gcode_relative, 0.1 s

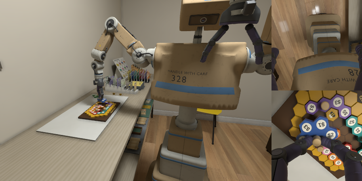R 5 -602 89, -1 -1 -100, 60 80 -1, 9, tips 0 -13 146, 0 12 146. L 270 86 411, 0 0 -100, 0 -100 0, 126, tips 0 75 146, 0 -74 147. Base. Camera 771 -41 455, -89 -33 -33, -35 94 0

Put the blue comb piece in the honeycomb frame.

T1 G91 G1 X-0.3 Y-0.2 Z-6.1 A0.0 B0.0 C0.0 S0.0
T2 G91 G1 X0.4 Y-0.5 Z-0.1
